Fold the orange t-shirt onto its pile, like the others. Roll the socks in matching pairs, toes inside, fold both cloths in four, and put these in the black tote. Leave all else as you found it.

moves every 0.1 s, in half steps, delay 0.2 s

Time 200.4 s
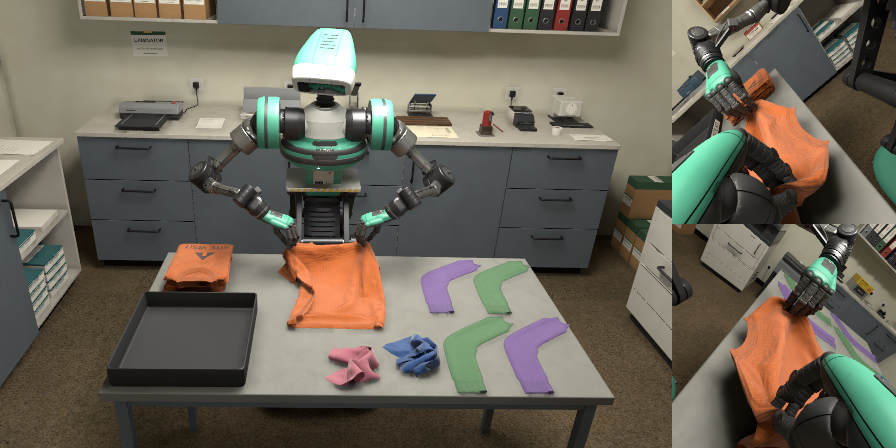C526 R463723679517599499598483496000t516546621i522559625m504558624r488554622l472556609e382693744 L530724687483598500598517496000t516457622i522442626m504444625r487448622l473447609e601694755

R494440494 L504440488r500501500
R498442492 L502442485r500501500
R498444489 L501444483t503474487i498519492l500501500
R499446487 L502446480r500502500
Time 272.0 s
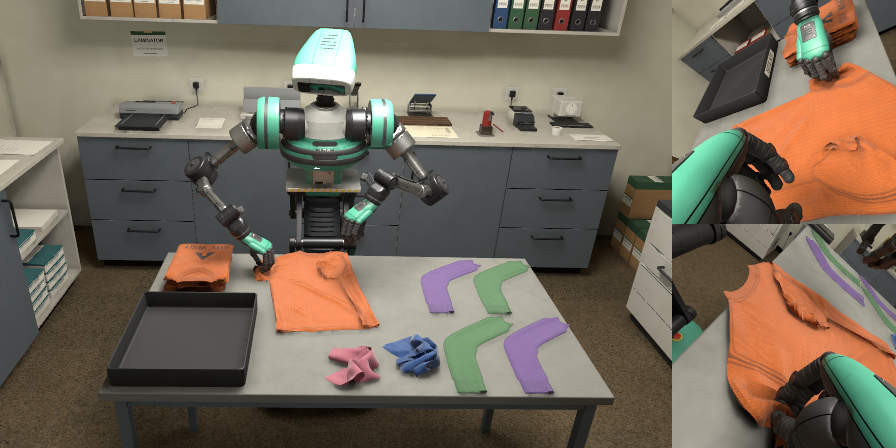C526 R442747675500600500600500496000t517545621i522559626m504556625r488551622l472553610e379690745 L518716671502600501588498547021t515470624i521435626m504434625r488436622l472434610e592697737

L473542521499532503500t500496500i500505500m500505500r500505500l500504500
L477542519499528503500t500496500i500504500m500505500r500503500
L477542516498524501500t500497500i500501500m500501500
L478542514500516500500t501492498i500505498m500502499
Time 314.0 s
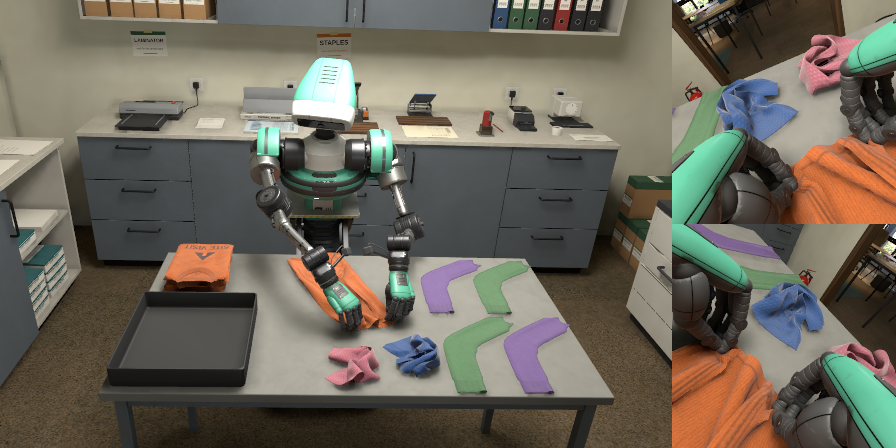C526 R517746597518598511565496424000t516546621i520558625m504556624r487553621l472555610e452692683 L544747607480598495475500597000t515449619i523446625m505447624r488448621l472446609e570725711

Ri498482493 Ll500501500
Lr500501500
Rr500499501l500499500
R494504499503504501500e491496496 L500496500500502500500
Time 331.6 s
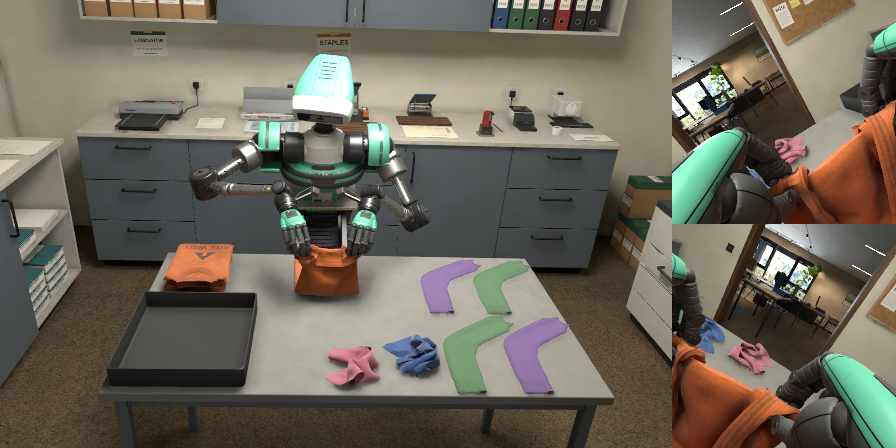C526 R480710637526589463516459410002t518543622i523560626m505559626r487552621l473553609e389690719 L516711639477589460508542590002t518458622i523440626m504442625r488447622l472446609e577724735

R503496467 L502498468 B483500500
R502498466 L502500466 B483500499
R503500467 L503500467 B483500499
R502500468 L503498467 B483500500
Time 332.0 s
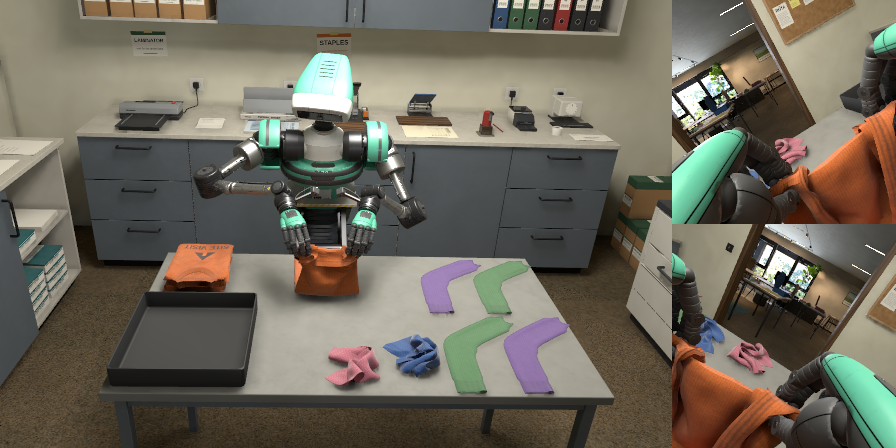C526 R480710637526589463516459411002t518543622i523560626m505559626r487552621l473553609e391690722 L516711639477589460508542590002t518458622i523440626m504442625r488447622l472446609e575722738

R502500468 L502498468 B483499500
R502498468 L502498468 B484499500
R500498469 L503500470 B484500500
R503500470 L503500470 B485500500
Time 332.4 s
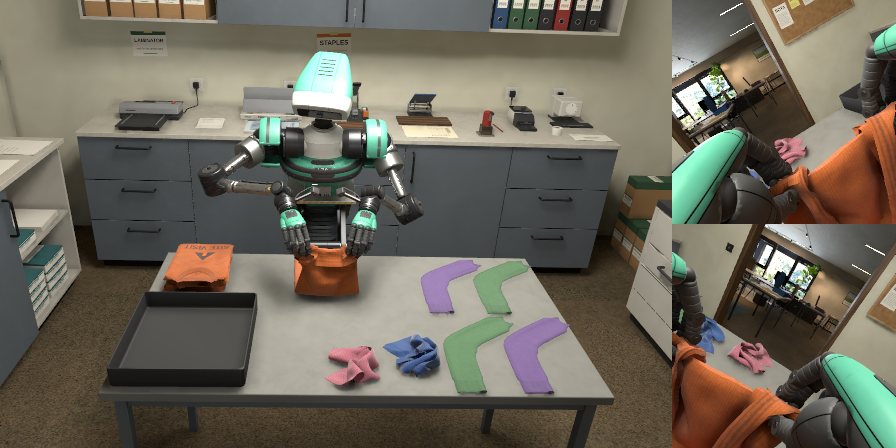C526 R479710638526589463516458411002t518543622i523560626m505559626r487552621l473553609e395690728 L516711639477589460509542590002t518458622i523440626m504442625r488447622l472446609e571719742

R504500472e514490489 L502500473 B485500500
R503498475e514490489 L502498473 B486500500
R501498476 L501498476 B487500500
R503498477 L503500477 B488500500
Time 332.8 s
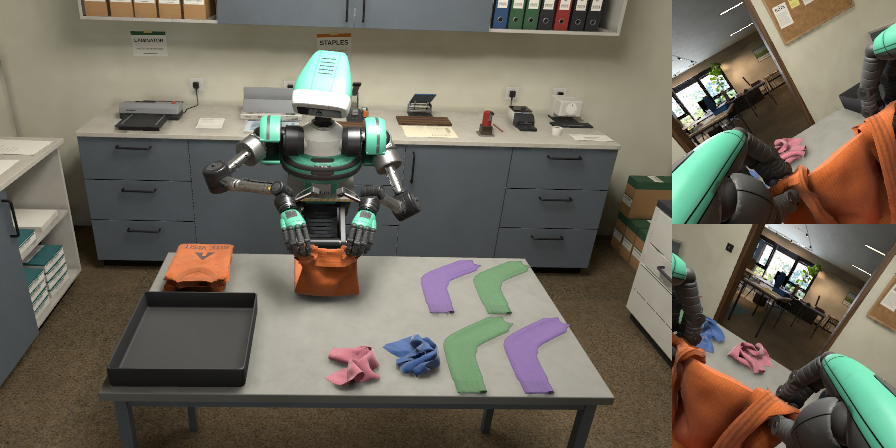C526 R480710638526589463516458411002t518543622i523560626m505559626r487552621l473553609e398688732 L516711640477589460509542590002t518458622i523440626m504442625r488447622l472446609e569717746

R500500477 L503498477 B489500500
R502500480 L502498480 B490500499
R501500483 L501498483 B491500499
R501500486 L502500485 B491500500
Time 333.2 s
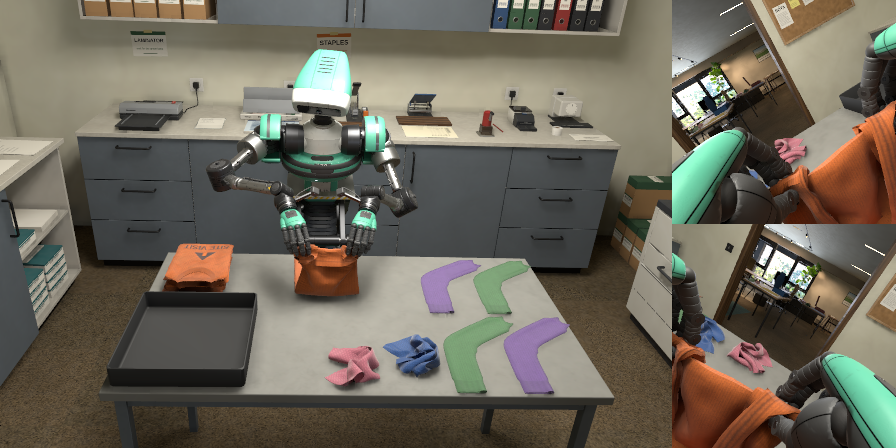C526 R480710638526589463516458411002t518543622i523560626m505559626r487552621l473553609e401688735 L516711640477589460509542590002t518458622i523440626m504442625r488447622l472446609e567715748

R502498487 L501500486 B492500500
R503498489 L500498488 B494500500
R501498490 L499498491 B496500500
R499500491 L500500493 B497500500
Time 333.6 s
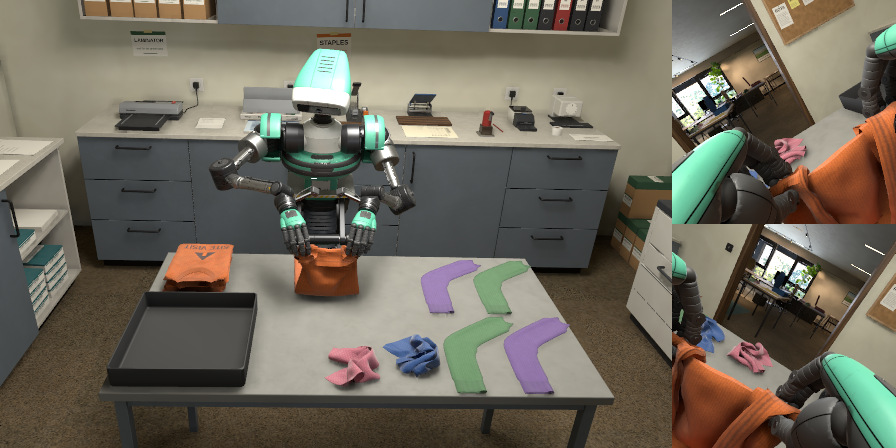C526 R480710638526589463516458411002t518543622i523560626m505559626r487552621l473553609e402688737 L516711640477589460509543590002t518458622i523440626m504442625r488447622l472446609e565714749

R500500496 L501502494 B497500500
hold
R501498502 L501498502
hold
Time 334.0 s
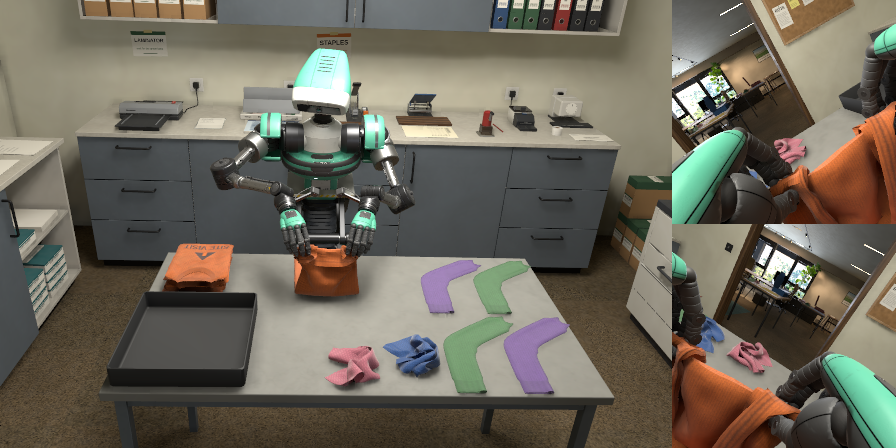C526 R479710638526589463516458411002t518543622i523560626m505559626r487552621l473553609e403688738 L516711640477589460509542590002t518458622i523440626m504442625r488447622l472446609e564713750

hold
hold
hold
R500504507497500499500 L500504507497500499500
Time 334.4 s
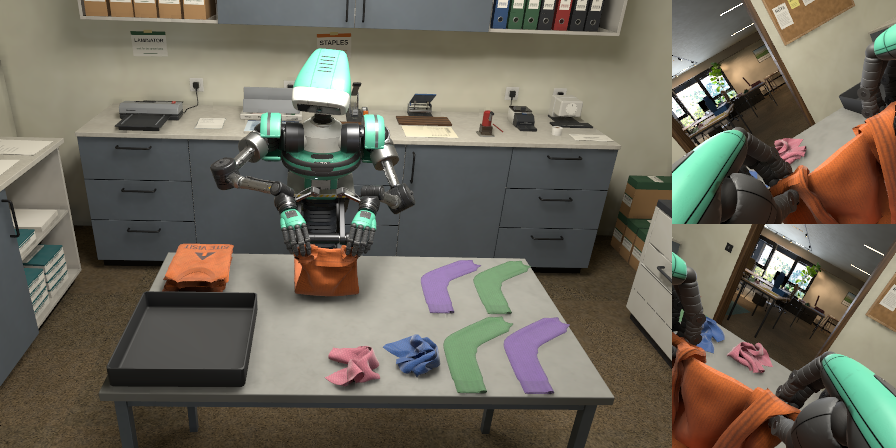C526 R480710638526589463516458411002t518543622i523560626m505559626r487552621l473553609e403688738 L516711640477589460509543590002t518458622i523440626m504442625r488447622l472446609e565713750

R498510515494500499500 L498510515496500500500
R497518523493500500500 L497518523494500501500
R497522525492500498500 L498520527491500501500
R497524530492498498500 L499522529491500501500m500509496
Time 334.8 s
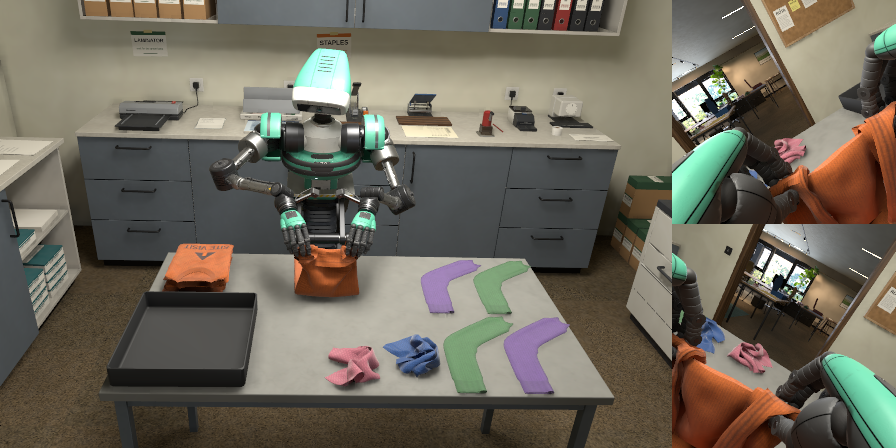C526 R479712640527588460516455412002t518543622i523560626m505559626r487552621l473553609e401690740 L516713642477588458508545589002t518458622i523440626m504442625r488447622l472446609e566716753

R497524530492498498500 L499524529491500501500
R497524530490500499500 L496524528491500501500
R496524528490500499500 L496524528491500501500
R496522528492498498500 L499524529491498501500
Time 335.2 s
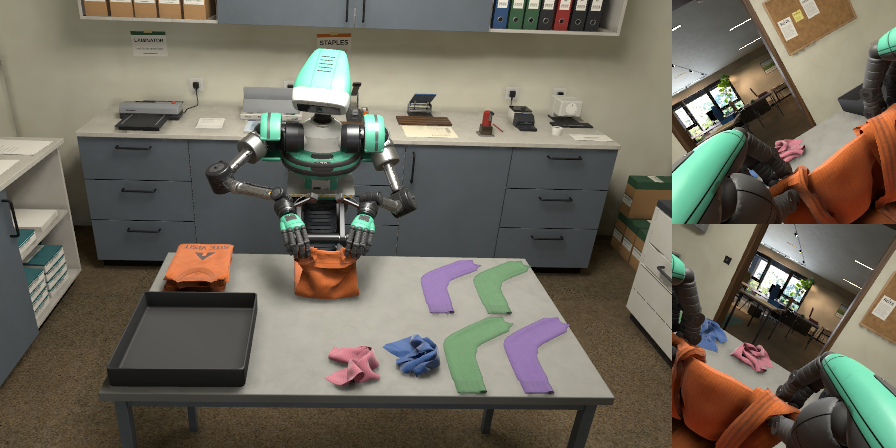C526 R479717646528585456516450415002t518543622i523560626m505559626r487552621l473553609e397694743 L515718648477585453508550586001t518458622i523440626m503442625r488447622l472446609e568721758

R496524528492498498500 L499524529491498501500
R497524530490500499500 L496524528491500501500i497520492
R496524528490500499500 L496524528491500501500
R496524528489500497500e486522523 L496524528489500502500
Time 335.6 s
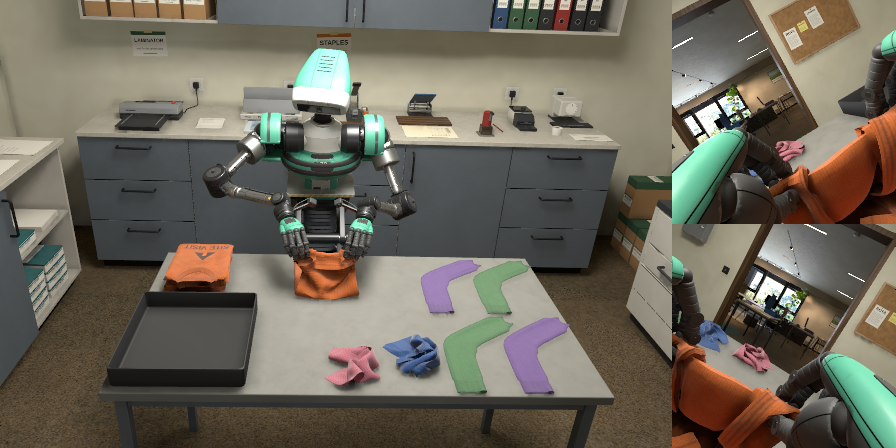C526 R478722652529581449516443419002t518543622i523560626m505559626r487552621l473553609e393702749 L515723654476581446507557582001t518457622i522440626m503442625r488447622l472446609e570729768

R496526528489500497500 L496524528488500503500
R497528530486500497500 L499526529487500501500
R499526529486500497500 L499526529487500501500
R496526528487500498500 L496526528487500501500
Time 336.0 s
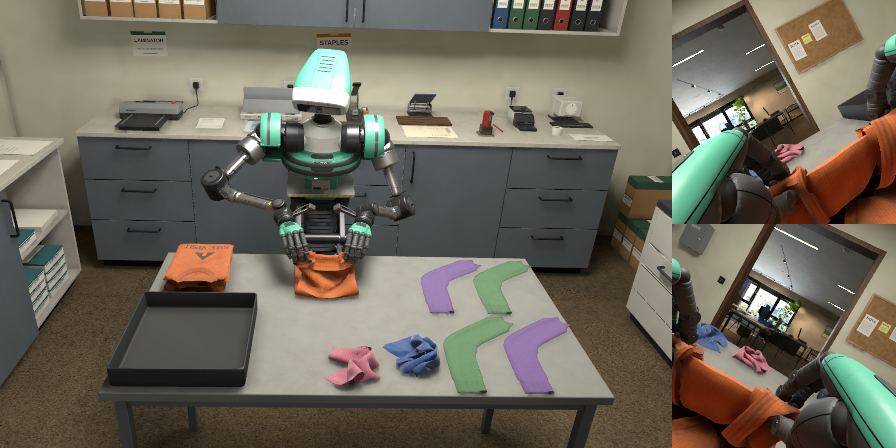C526 R478727657530577443515437424002t518543622i523560626m505559626r487552621l473553609e391705753 L514728659475576440507563577001t517457622i520440626m503442625r488447622l472446609e570733774

R496526528487500498500 L496526528487500501500
R494524529486500497500 L496524528487500501500
R495524531486500497500 L497524530487500501500
R495522531486500497500 L497522530487500501500
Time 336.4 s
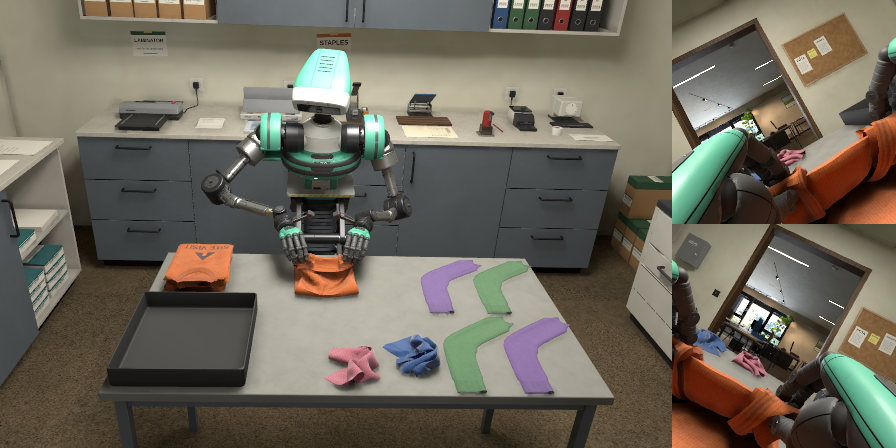C526 R477732663531570436514430430002t519543622i523560626m505559626r487552621l473553609e389713760 L513733665475570433506570571001t517457622i520440626m503442625r488447622l472446609e568738785

R498520532487500498500 L497520533488500500500
R497518533489500497500e495518531 L497518533488498500500
R495518531489500497500e494514529 L498518532488498500500m501509496
R497514525489500497500 L497514525489500502500
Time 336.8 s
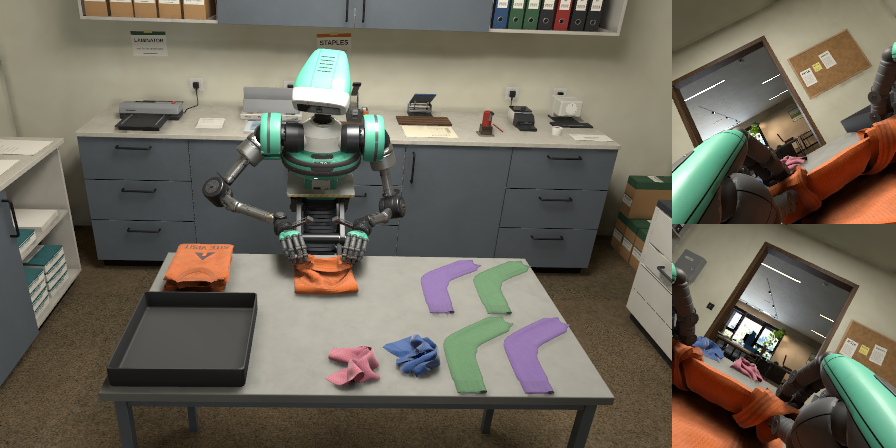C526 R476737670533563429512423437002t519543622i523560626m505559626r487552621l473553609e389719768 L513738672474563427506577564001t517457622i520440626m503442625r488447622l472446609e564743796

R497508518 L497508518493500500500
R499504510497500499500 L501504509
L501502502498500501500
hold
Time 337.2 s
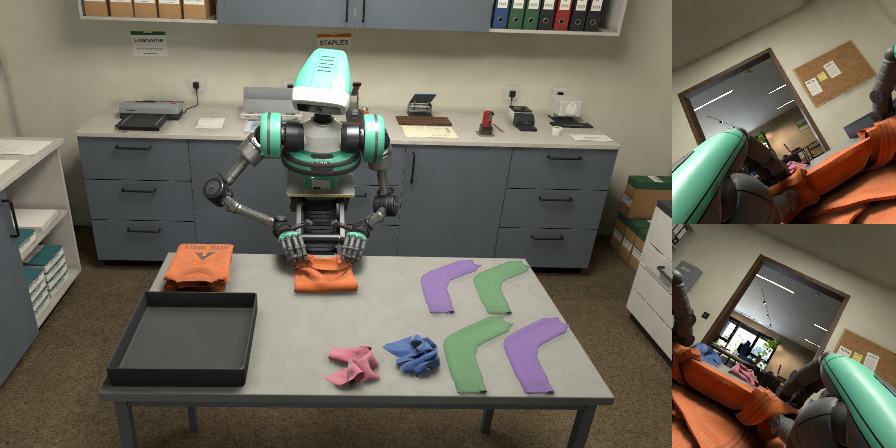C526 R476739674534558426511419442002t519543622i523560626m505559626r487552621l473553609e388722773 L512740676474558423506581559001t517457622i519440626m504442625r488447622l472446609e558745804

hold
L498498501
Rt500520491i497482493m500490496 Lt502479491i500519493
Rt499516494i497485495m500492497 Lt501485494i501515494m501507497
Rt499514495i498486495 Lt500487495i501514495m501506497
Rt499509497i499489496m500494497r500501500l500502500 L500498500502500499500t500492497i501511496m501505498r500499500l500499500
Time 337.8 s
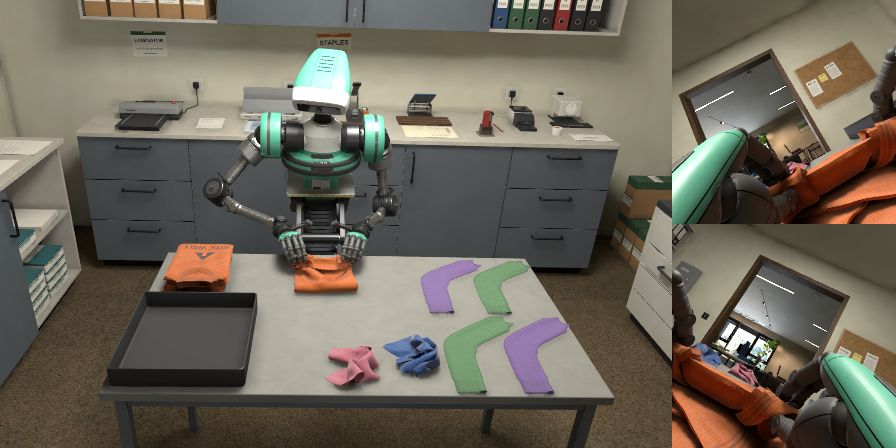C526 R476739675534558426511419442002t518543622i522560626m505559626r487552621l473553609e388722774 L512740676474557422505581558001t517457622i519440626m504442625r488447622l472446609e557745805

R500498500503500501500t498499500i500494498m500498498r500505500l500506500 Lt498501500i500505498m500501499r500496500l500495500
Rt497490501i500501499m500503499r501508500l500507500 L500498500503500501500t498510502i500498499m500497500r500493499l501493500
R501498502t497492501i500499499m500501499l500506500 L501498502t498508501i499499499m500498499r500494500l500493500
R499498503t498488501i500506500m500506500r500509500l500507500 L501496502t498512501i499493500m500493500r500492500l500493500
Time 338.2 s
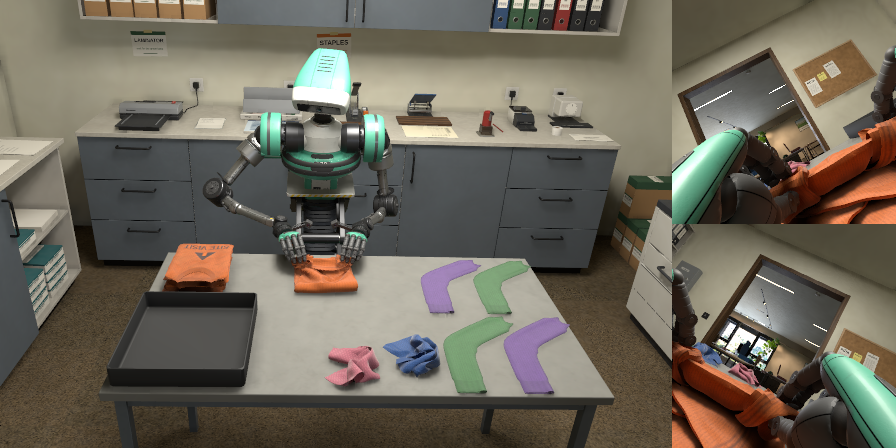C526 R476739675534558426511420442003t518541623i521560626m504559626r487554621l473556609e388722774 L512740676474558423506581559003t517459623i522441626m504442626r488445622l472444609e558745805

R499496503t499495501i500503500m500502500r500504500l500505500 L501496502502500499500t499504500i500498500m500498500r500496500l500496500
R499496503503500501500t500493500i500507500m500507500r500507500l500508500 L499496503t500506500i500494500m500494500r500493500l500492500
R501496502t500499500i500502500m500502500r500502500l500503500 L499496503t500501500i500498500m500498500r500497500l500496500
R501494502t500495500i500507500m500507500r500507500l500507500 L499496503503500501500t500506500i500493500m500493500r500493500l500492500
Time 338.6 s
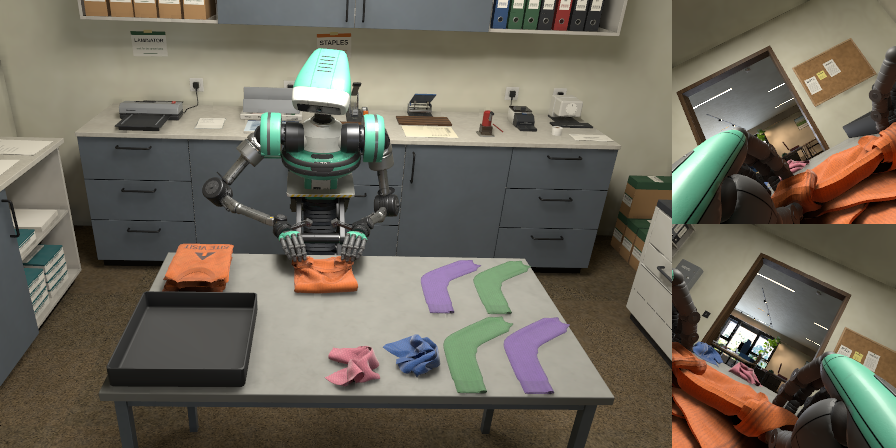C526 R476739675534559426511420441019t515529625i521563625m504563625r488564621l473564609e387721774 L512740677474559424505580560020t515471624i521436625m504436625r488437622l472436609e559745804

R499494503503500501500t500499500i500502500m500502500r500502500l500502500 L499494503t500502500i500498500m500498500r500498500l500498500
R498490508506500501500t500495500i500505500m500505500r500505500l500505500 L500490507504500500500t500505500i500495500m500495500r500495500l500496500
R497486514506500501500 L501488513506500499500e527494498
R496480524508500502500m500502500 L503480524509500499500
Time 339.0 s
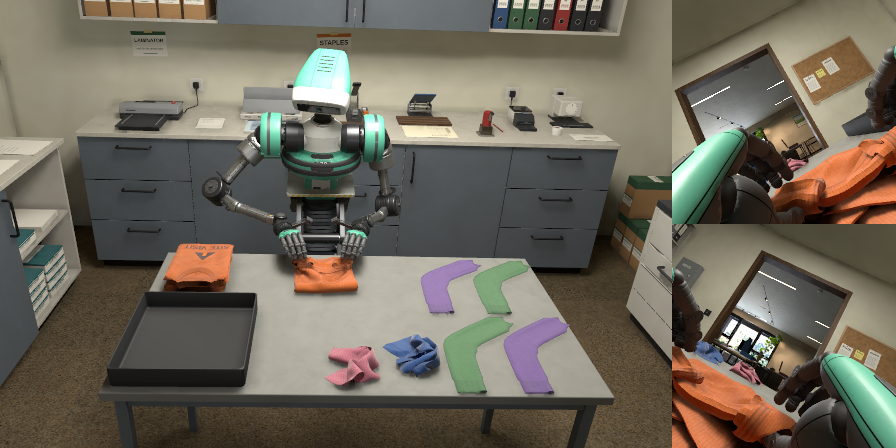C526 R476738675533560428512421440028t515525625i521569625m504569625r488569621l472571609e387721773 L512739677474560425505579561029t515475624i521431625m504431625r488431622l472428609e560744804

R494474532510500501500 L504474533509500499500
R493468535510500501500 L504470537509500499500
R490466534511500503500t500501500i500499500r500499500 L503468536512500500500t500499500i500501500m500501500r500501500
R491466527514500503500 L503466528516500500500
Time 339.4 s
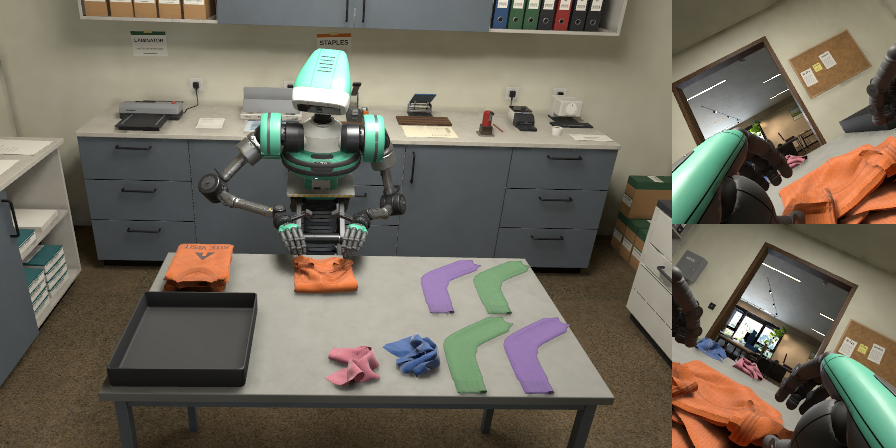C526 R475734680533565431512425435034t515522625i521571625m504572625r488572621l472574609e383717774 L513735682475565428506575566035t515478624i521428625m504428625r488428622l472427609e566743805

R492466517518500503500t500502500r500498500l500499500 L505466520520500497500t500498500i500502500m500502500r500502500l500501500
R493466511524500504500i500499500m500498500 L507466515524502497500t500496500m500501500
R492466510528500507500t500502500i500498500m500497500r500498500l500498500 L507466512529502498500t500498500i500502500m500502500r500502500l500502500
R490466511530500507500t501504499m500499500e489452474 L508466509531500497500t500497500m500501500
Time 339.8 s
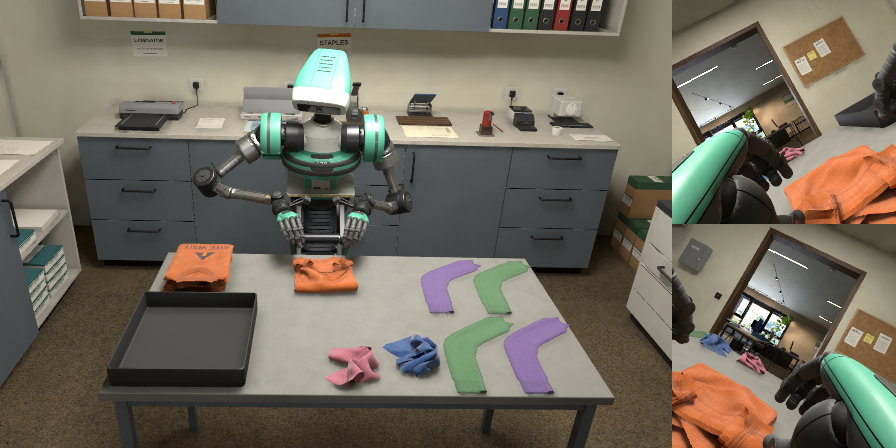C526 R473726687531574440514434426033t515523625i521570625m504571625r488571621l472573609e377708772 L514728689476574437506566575032t515476624i521430625m504430625r488429622l472427609e574739800

R489466509532500506500t500502500i500498500m500498500l500498500 L508466509531500497500t501493498i500504499m500502499r500502500l500502500
R488464507532500506500t500503500m500499500r500499500l500498500 L510464508531500497500t500499500i500501500m500501500
R490464506532500506500t500507498i500496499m500498499r500498500l500497500 L510464508531500497500t500496499i500502500m500501500r500502500l500502500
R490464504532500506500t500501500i500499500m500499500l500498500 L511464507531500497500t499502501i500500501
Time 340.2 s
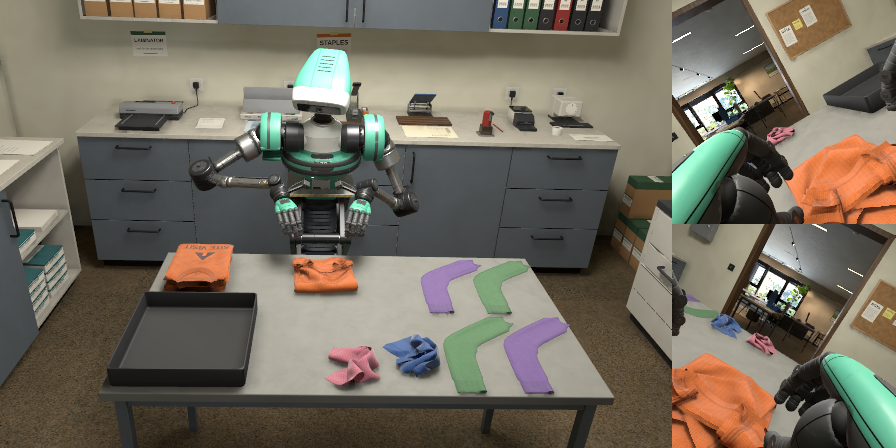C526 R470720689527587458516453413027t515526624i521568625m504569625r488569621l472571609e376699767 L516721692477587456507547588024t516471624i521433625m504432625r488431622l472429609e576735788

R489464502532500506500t500505499i500497500m500498500r500497500l500498500 L512464504533502496500t500499500i500501500r500502500l500503500
R487462501531500505500t500498501i500500501r500499500 L513464502533502496500t501492498i500505499m500503499
R487464501531498505500t500501500i500499500m500499500r500498500l500498500 L514464501531500497500t500501500i500501500m500501500r500502500
R490470499524498504500t501506499i500496499m500498500l500499500 L512470500525500499500t500498500i500502500r500501500
